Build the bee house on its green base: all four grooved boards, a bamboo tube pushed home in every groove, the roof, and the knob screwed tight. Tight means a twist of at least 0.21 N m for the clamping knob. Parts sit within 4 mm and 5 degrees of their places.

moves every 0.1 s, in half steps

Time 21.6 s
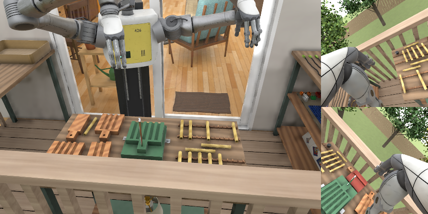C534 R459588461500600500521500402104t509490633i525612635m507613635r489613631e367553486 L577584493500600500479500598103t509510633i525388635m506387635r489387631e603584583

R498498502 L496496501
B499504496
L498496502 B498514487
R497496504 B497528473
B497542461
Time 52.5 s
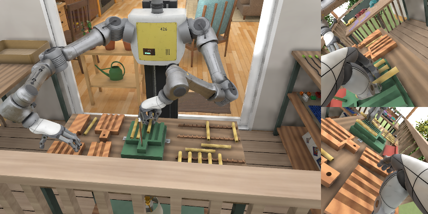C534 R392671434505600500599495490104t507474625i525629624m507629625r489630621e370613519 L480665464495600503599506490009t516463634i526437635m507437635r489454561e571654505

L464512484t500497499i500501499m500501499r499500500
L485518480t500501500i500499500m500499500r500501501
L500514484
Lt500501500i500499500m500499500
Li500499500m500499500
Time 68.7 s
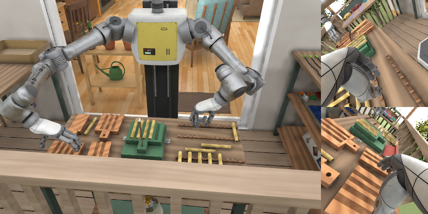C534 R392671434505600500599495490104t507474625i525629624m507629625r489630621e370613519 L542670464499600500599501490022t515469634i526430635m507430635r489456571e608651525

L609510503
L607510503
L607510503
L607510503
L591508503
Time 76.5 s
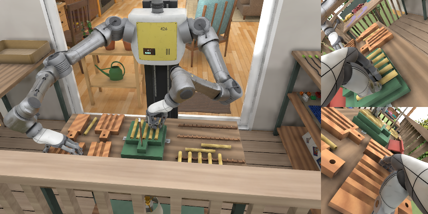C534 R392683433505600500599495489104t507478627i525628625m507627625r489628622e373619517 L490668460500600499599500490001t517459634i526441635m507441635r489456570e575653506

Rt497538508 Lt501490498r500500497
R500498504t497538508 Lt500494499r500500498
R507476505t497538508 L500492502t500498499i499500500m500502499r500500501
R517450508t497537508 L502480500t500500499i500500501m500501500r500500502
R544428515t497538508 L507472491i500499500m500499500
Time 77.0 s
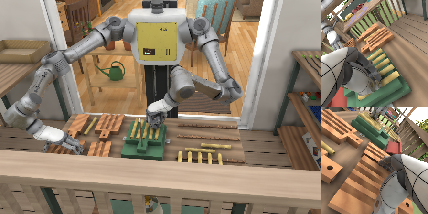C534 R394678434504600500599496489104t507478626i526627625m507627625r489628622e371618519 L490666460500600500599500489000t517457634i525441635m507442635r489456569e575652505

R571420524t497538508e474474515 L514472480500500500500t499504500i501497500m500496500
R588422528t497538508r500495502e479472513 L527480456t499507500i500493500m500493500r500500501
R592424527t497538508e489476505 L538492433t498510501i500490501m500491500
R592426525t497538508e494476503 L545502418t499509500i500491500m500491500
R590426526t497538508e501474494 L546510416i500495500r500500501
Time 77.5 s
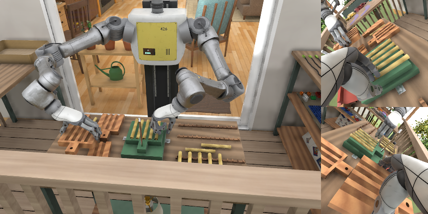C534 R415659440504600499599496489104t507478626i526627625m507627625r489628622e364610524 L498664445500600501599500489020t516467634i526431635m507431635r489456571e575645501

R592424527t497538508 L546516416i500498500
R590424528t497538508 L547524418t500501500
R592424527t497538508 L545530420
R592426527t497538508 L541530425
R592428525t497538508e523474477 L535526437
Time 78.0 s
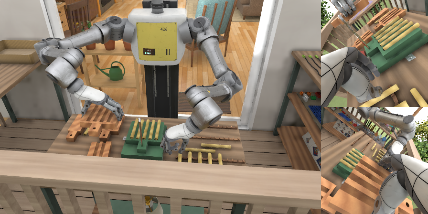C534 R439641446504600499599496489104t507478626i526627625m507627625r489628622e366602521 L509671424499600501599501489023t515469634i526430635m507429635r489456571e570637495

R590430528t497537508e527472473 L527518455
R596444531t497537508e533478472 L515508476
R604462532t497537508e537488471
R608480531t497537508e544498465
R608490531t497537508e546502466 L500498504e490502499
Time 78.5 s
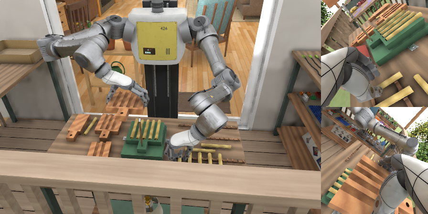C534 R465631453504600500599496489104t507478626i526627625m507627625r489628622e374596514 L512673419500600500599500489023t515469634i526430635m507429635r489456571e567633493

R592496529t497537508e543504471
R569498522t497537508e534508478 Le490506497
R538494512t497537508e522508485
Rt497537508e507504495
Rt497537508
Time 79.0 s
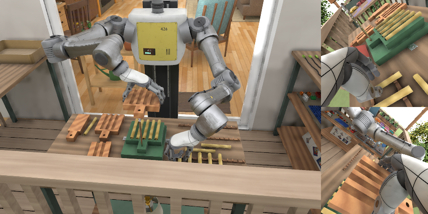C534 R477631457504600500599496489104t507478626i526627625m507627625r489628622e381596510 L512674419500600500599500489023t515469634i526430635m507429635r489456571e567634494

R498496502t497537508
Rt497537508
Rt497537508
R500496502502500498500t497537508
R500502502504502498500t497537508
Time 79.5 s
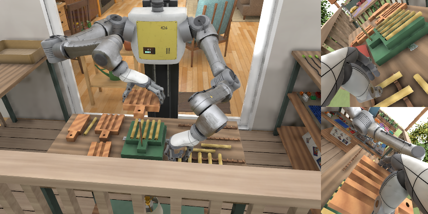C534 R477632457505600500599495489104t507478626i526627625m507627625r489628622e381596510 L512674419500600500599500490023t515469634i526430635m507429635r489456571e567633494

R500508502506502499500t497537508
R500510502t497537508
R500510502t497537508
R500512502t497537508i498476508
R500510502t497537508
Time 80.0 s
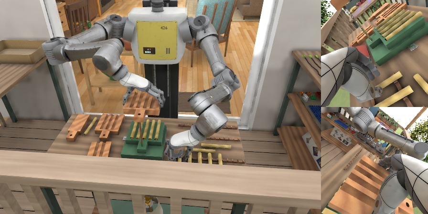C534 R477636457505600503599495488104t507478626i526628625m507627625r489628622e381598510 L512674419500600500599500490023t515469634i526430635m507429635r489456571e567633494

Rt497537508
Rt497537508
Rt497537508
Rt497537508
R498508502t497537508 L500502502
R498532502t497537508 L498514502
R500560502t497537508 L498524502t500497500i500502500m500503500
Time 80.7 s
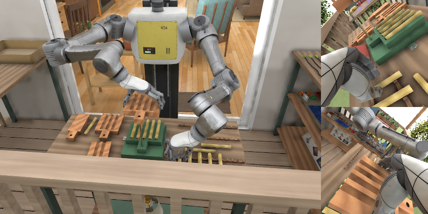C534 R477639457505600503599495488104t507478626i526628625m507627625r489628622e381600510 L512675419500600500599500490023t515469634i526430635m507429635r489456571e566634494

R500584502t497537508 L498528502500502500500t501496500i500504500m500505500
R498596502500500500500t497537508e504560504 L500522502i500504500
R498596502t497537508i498476507r500494502e506556503 L500512502t501496500i500504500m500505500
R500582502500500500500t497537508e508550503 Li500504500m500505500
R500560502t497537508e510540501 Lt500497500i500504500m500505500
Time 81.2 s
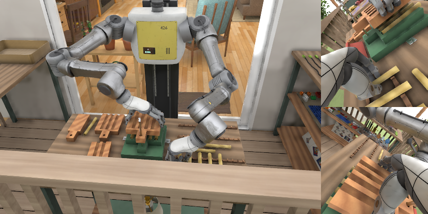C534 R477663457505600504599495488104t507478626i526627625m507627625r489628622e381613511 L512681418500600500599500489012t516464634i526435635m507436635r489456571e565635494

R500540502t497537508r500495502e508530501 L500496504t500501500i500505500m500501500
R500530502t497537508e510524499 Lt500499500i500501500m500501500
R500520502t498520506i499487505m500493502r500497501 Lt501494498i499501499m500503498r500500499
R500502502t500502501i500499501m500499501r500499500 Lt501489497i499502499m499505498r500500497
R500498504t500499500i500501500m500501500r500501500 Lt501487496i499504498m499506497
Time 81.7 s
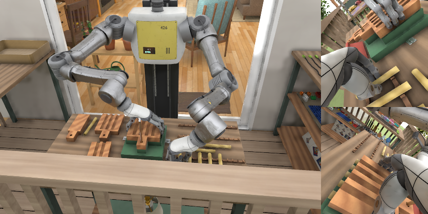C534 R477670457505600503599495488104t507478626i526629625m507628625r489629621e382617511 L512680419500600500599500489010t516464634i525437635m507438635r489456570e565635494

Rt500499500m500500499r500500499 Lt501489497r500500497
Rt500499500i500499500m500500499r500501499 Lt501489497i499505498r500500497
Rt500498499i500499499m500500498 Lt501489497r500500497
Rt499494498i500503496m500504496r500504496 Lt501489497r500500497
Rt499491492i499506494m500507493r500505495 Lt500489497r500499497
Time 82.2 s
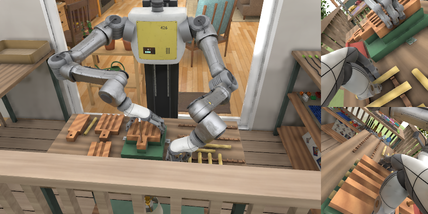C534 R476670457505600503599496488104t507474626i526631622m507631623r489631619e382617511 L512681418500600500599500489009t516463634i525437635m507438635r489456565e565635494

Rt500494492i499506494m499507494r500506495 Lt500489497r500499497
Rt501500495i499502498m499503498r499502498 L498494504t500489497r500499497
Rt501506501i500499502m499499502r499500500 Lt500489497r500499497
Rt501506501i500498502 L500496504t500489497
Lt500489497m500505498r500499499
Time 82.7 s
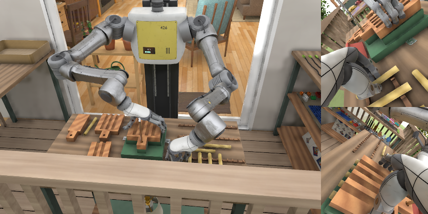C534 R476669457504600503599496488104t506468619i525635619m506636619r488635615e382616511 L511680419500600500599500489009t516463634i525438635m507438635r489454561e565635494

Lt500489497
R504500502 Lt500489497i500504499
R506478501 L502482504t500489497
R506456503t500501498 L501466506t500489497
R493456511t500498497 L494452519t500490497
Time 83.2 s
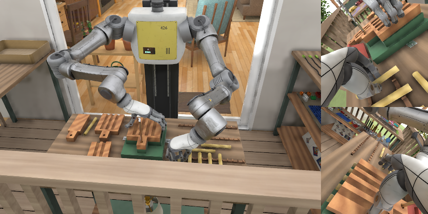C534 R477664457505600503599496488104t507475623i525634619m506635620r488635616e382614511 L512676419500600500599500489009t516463634i526437635m507438635r489454561e566635494

R472472521t499494498i500500501m500498501r500500501 L485448540t500490497
R444488535t499497502i500496504m500495504r500496504 L474446566t500490497
R421496550498498500500t500504504i500492506m500492507r500493506 L465442583502502500500t499490497
R408502557t501510505i500490508m500490508r500490508e423496564 L461444595t499490497
R402502560t501510504i500489508m500489508r500489508e424490569 L459446597t499490497
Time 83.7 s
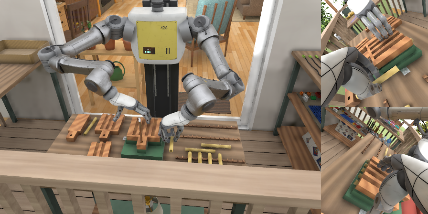C534 R459663467505600502599495489104t507478627i525626626m506626628r488627623e367612521 L504663438500600500599500488009t516463634i526437635m507438635r489454561e574640498

R402502560498500502500i500495504m500494504r500495504e428486573 L453462598t499490497
R404504558t500502501i500495503m500495503r500495503e433486576 L443478593504502500500t499490497
R408520555t500501499i500496502r500497502 L423490578t499490497
R415538550500498502500t499494497i500497501 L404492560t499490497
R436546540t499506502i500490503m500495501r500498501 L395494549502502502500t499490497
